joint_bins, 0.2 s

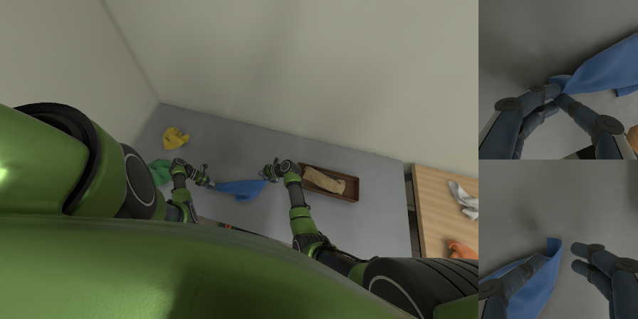R joints -17 1 75 41 -64 93, 443 -42 861, 5 0 -100, -3 -100 0, 30, tips 0 -24 146, 12 23 146, -12 23 146. L joints 40 -5 66 47 -108 45, 304 251 837, 0 -42 -91, 0 -91 42, 0, tips 0 6 146, 12 -6 147, -12 -5 147. Torso joints 840. Base. Head 18 66. Camera 90 19 1823, 39 13 -91, 30 -95 0

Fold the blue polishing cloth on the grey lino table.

130 137 105 133 133 119 61 128 128 128 128 128 128 128 128 128 128 128 128 128 128 128 0 128 128 128 128 128 128 128 128 128 128 128 128 128 128 128
